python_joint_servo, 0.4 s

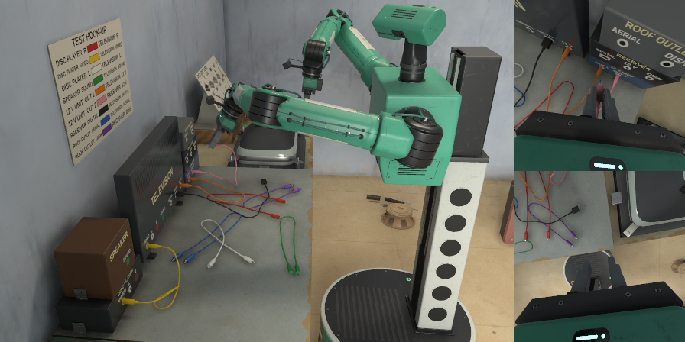R joints 135 53 -108 139 -67 81 -99, 372 -199 268, 15 1 -99, 0 -100 -1, 30. L joints 102 -1 -105 75 73 -80 95, 698 -92 166, 52 15 -84, 27 -96 -1, 10. Torso joints 532. Base. Camera 357 1402 809, 11 -89 -44, -99 -11 -2
right.servo_j([2.356, 0.930, -1.889, 2.430, -1.177, 1.422, -1.727])
right.gripper.move(0.030)
left.servo_j([1.783, -0.024, -1.834, 1.308, 1.266, -1.397, 1.654])
left.gripper.move(0.010)
torso.move(0.532)
base.move(0.000, 0.000, 0.000)

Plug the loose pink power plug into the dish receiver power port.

right.servo_j([2.357, 0.929, -1.888, 2.429, -1.174, 1.422, -1.726])
left.servo_j([1.695, -0.076, -1.872, 1.168, 1.213, -1.180, 1.399])
left.gripper.move(0.000)
